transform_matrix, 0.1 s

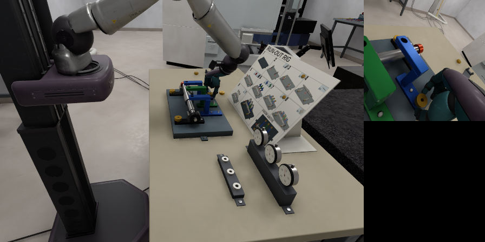R 579 91 915, -1 -1 -100, -34 94 -1, 17, tips 14 24 124, 16 69 125, 7 44 75, -9 40 68, -20 39 62. Base. Camera 241 -740 1331, 20 81 -55, 98 -22 4
matrix: -0.939 -0.344 -0.006 0.579 -0.344 0.939 -0.011 0.091 0.010 -0.008 -1.000 0.915; gripper: 0.017; thumb: 0.014 0.024 0.124; index: 0.016 0.069 0.125; middle: 0.007 0.044 0.075; ring: -0.009 0.040 0.068; little: -0.020 0.039 0.062
base: 0.000 0.000 0.000

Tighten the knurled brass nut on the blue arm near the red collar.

matrix: -0.939 -0.344 -0.006 0.579 -0.344 0.939 -0.011 0.092 0.010 -0.008 -1.000 0.915; gripper: 0.013; thumb: 0.000 0.029 0.125; index: 0.029 0.064 0.125; ring: -0.009 0.040 0.067; little: -0.020 0.039 0.061
